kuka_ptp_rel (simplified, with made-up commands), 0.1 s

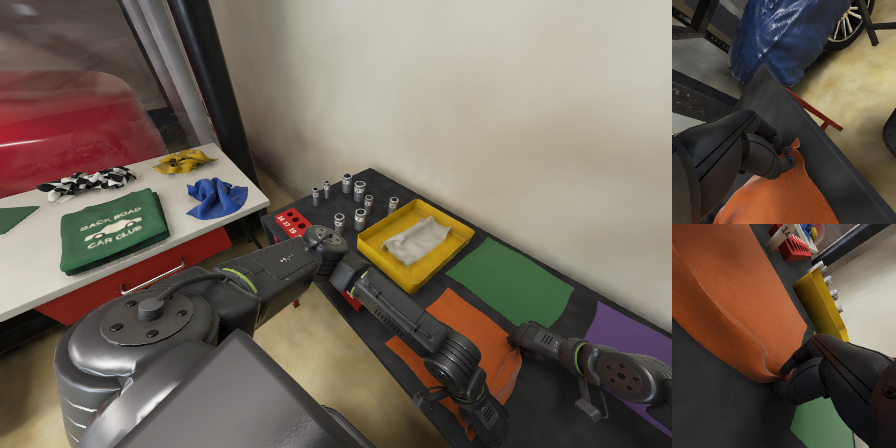R joints 77 53 -109 95 96 -23 -48, 525 -195 11, 25 -6 -97, 26 97 1, 0, tips 12 33 103, 14 46 103, 6 38 53, -9 36 47, -18 35 43. L joints 61 13 -100 107 53 -46 -8, 313 -137 12, 17 -5 -98, 26 97 -1, 0, tips 13 -33 104, 14 -46 104, 5 -38 53, -9 -36 47, -18 -35 43. Torso joints 675. Base. Head 36 44. Camera 118 48 600, 58 43 -69, 59 -81 0

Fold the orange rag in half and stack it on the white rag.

R: PTP_REL {A1 0.55, A2 0.25, A3 -0.01, A4 0.54, A5 -0.29, A6 -0.38, A7 0.59}
L: PTP_REL {A1 0.52, A2 0.19, A3 0.32, A4 0.63, A5 0.46, A6 -0.43, A7 0.16}
